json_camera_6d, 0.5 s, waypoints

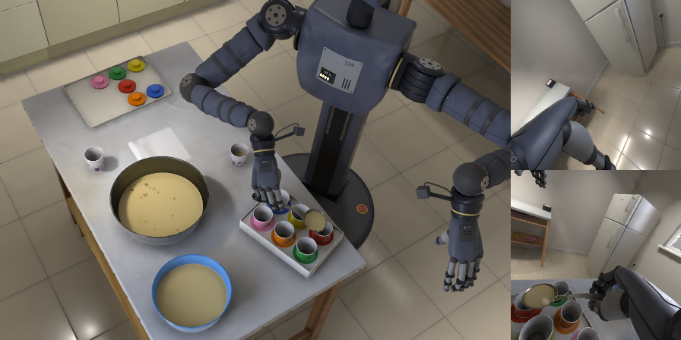R 62 90 1617, 19 79 58, -5 60 -80, 5, tips 15 41 124, 24 65 125, 7 58 125, -10 41 61, -21 41 55. L 439 218 1355, -7 59 80, -3 -81 59, 96, tips 15 12 123, 21 -106 124, 4 -106 125, -13 -107 122, -28 -104 102. Base. Camera 1522, 8 -59 -80
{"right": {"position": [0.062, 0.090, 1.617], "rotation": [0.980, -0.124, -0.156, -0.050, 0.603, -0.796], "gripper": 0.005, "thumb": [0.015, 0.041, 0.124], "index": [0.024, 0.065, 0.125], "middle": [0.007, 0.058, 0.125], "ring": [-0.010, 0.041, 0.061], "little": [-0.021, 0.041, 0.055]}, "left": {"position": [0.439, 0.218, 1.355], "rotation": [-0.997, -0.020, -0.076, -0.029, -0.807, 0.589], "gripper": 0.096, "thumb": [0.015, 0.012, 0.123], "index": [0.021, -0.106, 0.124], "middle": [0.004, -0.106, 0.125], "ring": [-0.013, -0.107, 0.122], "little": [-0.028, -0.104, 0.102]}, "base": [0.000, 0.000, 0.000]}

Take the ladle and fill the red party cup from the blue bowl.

{"right": {"position": [0.077, 0.081, 1.603], "rotation": [0.999, -0.028, -0.023, 0.000, 0.617, -0.787], "gripper": 0.000, "thumb": [0.016, 0.045, 0.123], "index": [0.024, 0.063, 0.125], "middle": [0.007, 0.057, 0.124], "ring": [-0.010, 0.041, 0.061], "little": [-0.021, 0.041, 0.055]}, "left": {"position": [0.439, 0.218, 1.355], "rotation": [-0.997, -0.020, -0.076, -0.029, -0.807, 0.589], "gripper": 0.096, "thumb": [0.015, 0.012, 0.123], "index": [0.021, -0.106, 0.124], "middle": [0.004, -0.106, 0.125], "ring": [-0.013, -0.107, 0.122], "little": [-0.028, -0.104, 0.102]}, "base": [0.000, 0.000, 0.000]}
